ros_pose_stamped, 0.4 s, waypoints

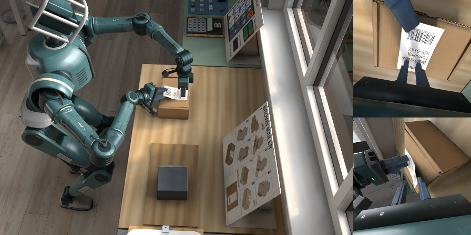R 471 -2 106, 64 65 -41, -30 -29 -91, 28. L 564 29 86, 1 0 -100, 1 100 0, 19. Base. Camera 570 -1286 1417, -2 66 -75, 100 5 2
right_pose: {position: {x: 0.4714, y: -0.0015, z: 0.1065}, orientation: {x: -0.776, y: 0.324, z: -0.204, w: 0.502}}
right_gripper: {position: 0.0279}
left_pose: {position: {x: 0.5640, y: 0.0290, z: 0.0857}, orientation: {x: 0.003, y: 1.000, z: 0.001, w: 0.006}}
left_gripper: {position: 0.0188}
base: {forward: 0.0000, left: 0.0000, turn_left: 0.000}

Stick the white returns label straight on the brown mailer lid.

right_pose: {position: {x: 0.4476, y: -0.0264, z: 0.1116}, orientation: {x: -0.776, y: 0.324, z: -0.203, w: 0.502}}
left_pose: {position: {x: 0.5635, y: 0.0296, z: 0.0778}, orientation: {x: 0.003, y: 1.000, z: 0.004, w: 0.001}}
left_gripper: {position: 0.0189}
